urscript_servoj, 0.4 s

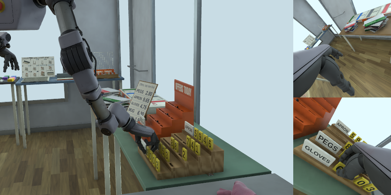R joints -42 26 73 -57 -34 131, 134 -549 60, 9 -17 -98, 47 -86 19, 20, tips 14 29 125, 22 65 126, 5 64 125, -11 40 66, -27 38 60. L joints 24 24 90 24 -77 0, 593 425 346, 0 0 -100, -100 0 0, 96, tips 15 12 123, 26 -105 124, 5 -106 125, -16 -106 122, -40 -102 103. Torso joints 715. Base. Camera -1168 -868 547, 95 24 -19, 24 -97 -2
servoj([-0.7249, 0.4524, 1.2811, -1.0033, -0.5935, 2.2905]) # right
rq_move(202) # right
set_thumb([0.014, 0.029, 0.125]) # right
set_index([0.022, 0.065, 0.126]) # right
set_middle([0.005, 0.064, 0.125]) # right
set_ring([-0.011, 0.040, 0.066]) # right
set_little([-0.027, 0.038, 0.060]) # right
servoj([0.4143, 0.4229, 1.5678, 0.4232, -1.3364, -0.0013]) # left
rq_move(0) # left
set_thumb([0.015, 0.012, 0.123]) # left
set_index([0.026, -0.105, 0.124]) # left
set_middle([0.005, -0.106, 0.125]) # left
set_ring([-0.016, -0.106, 0.122]) # left
set_little([-0.040, -0.102, 0.103]) # left
set_torso([0.715])
set_base([0.000, 0.000, 0.0000])

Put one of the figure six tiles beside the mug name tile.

servoj([-0.7323, 0.4546, 1.2891, -0.9991, -0.5963, 2.2896]) # right
rq_move(231) # right
set_thumb([0.015, 0.035, 0.125]) # right
set_index([0.021, 0.058, 0.126]) # right
set_middle([0.005, 0.059, 0.125]) # right
set_ring([-0.012, 0.041, 0.065]) # right
set_little([-0.027, 0.038, 0.059]) # right
set_base([0.000, 0.000, -0.0001])
